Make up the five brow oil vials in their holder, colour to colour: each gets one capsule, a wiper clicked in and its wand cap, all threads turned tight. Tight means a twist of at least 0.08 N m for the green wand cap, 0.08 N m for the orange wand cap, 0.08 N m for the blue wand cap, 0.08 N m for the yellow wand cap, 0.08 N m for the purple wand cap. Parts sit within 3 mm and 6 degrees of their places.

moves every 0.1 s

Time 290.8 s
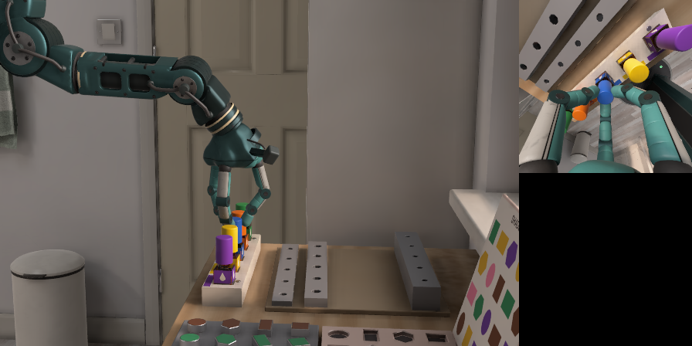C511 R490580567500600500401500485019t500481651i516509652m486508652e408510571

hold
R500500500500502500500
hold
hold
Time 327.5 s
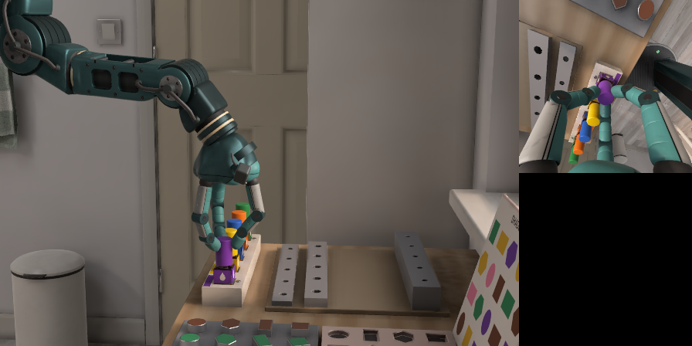C511 R487580537497600501403497523020t500482652i516509652m484509652e411509565

Rt500499500i500500501m500500501
R499499500500499501500t500499500i501500500m499500500
Rt500499500i501501500m499501500
R500500501500499500500t500498500i501501499m499501499
R500500501500498500500t500496499i503502499m496502499
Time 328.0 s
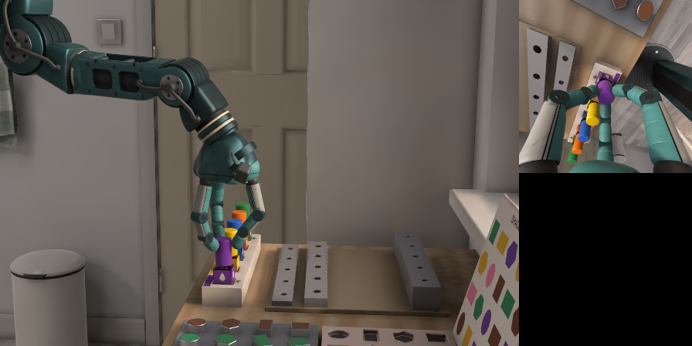C511 R487580538496600501403496522025t500480652i518511653m482510653e412509565

R500500500500488500500t500495500i504502500m496503500
R500500500500475500500
R500500500500463500500
R500500500500455500500
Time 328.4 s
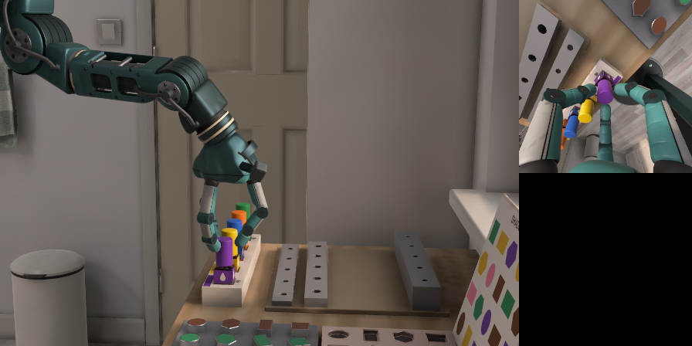C511 R487580538496600500400496497033t500475652i522513652m478513652e413508564

R500500499501450500500
R500500499501448500500
R501500499500448499500t500499500
R501500500500448499500
